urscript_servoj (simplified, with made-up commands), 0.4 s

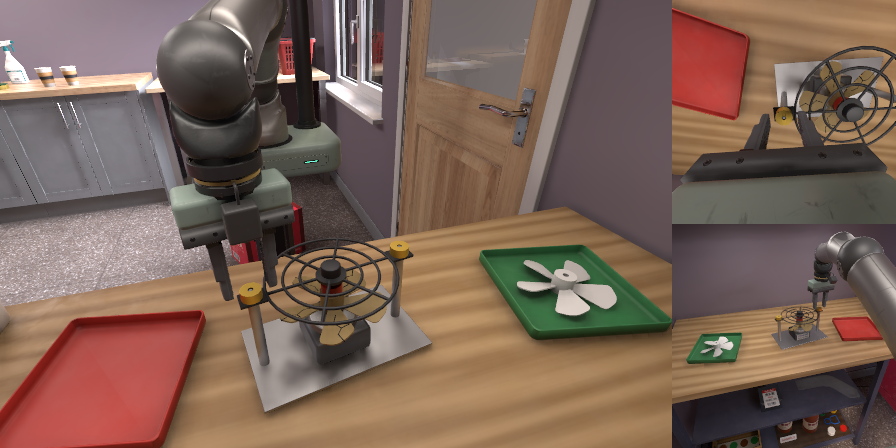R joints -2 61 -23 46 21 76 155, 740 -81 997, 0 0 -100, -17 98 0, 40. Torso joints 562. Base. Camera 1082 -63 1258, -84 22 -50, 27 96 -3
servoj([-0.0355, 1.0579, -0.4024, 0.7972, 0.3595, 1.3334, 2.7102])
rq_move(163)
set_torso([0.562])
set_base([0.000, 0.000, 0.0000])

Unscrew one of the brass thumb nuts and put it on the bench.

servoj([-0.0375, 1.0656, -0.4007, 0.8109, 0.3613, 1.3124, 2.7071])
